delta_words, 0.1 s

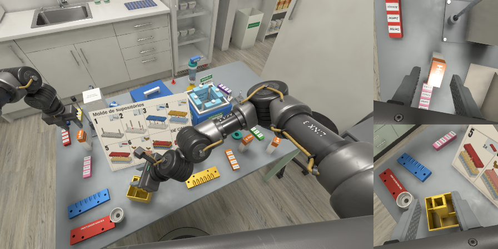R -176 578 220, -71 70 13, 17 0 98, 47. L -517 611 462, -3 99 10, 96 -1 29, 47. Base. Head -6 52. Camera 772, 0 79 61, 100 0 0

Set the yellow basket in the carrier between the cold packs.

R left 2 down 2 away 1 L right 0 B500500500 E501500
